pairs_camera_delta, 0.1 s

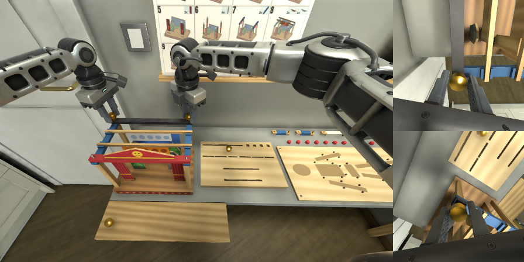R -27 -50 531, 0 68 73, 68 53 -50, 32. L -297 -53 533, 0 68 73, -26 71 -66, 32. Base. Head -7 47. Camera 597, 0 -68 -73

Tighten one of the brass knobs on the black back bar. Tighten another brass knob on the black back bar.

R: position x=+0 y=+0 z=+0 rotation rx=+0.0 ry=-18.1 rz=-19.4 | L: position x=+0 y=+1 z=+1 rotation rx=+0.0 ry=-18.4 rz=-19.1 | base forward=+0 left=+0 turn_left=+0.0
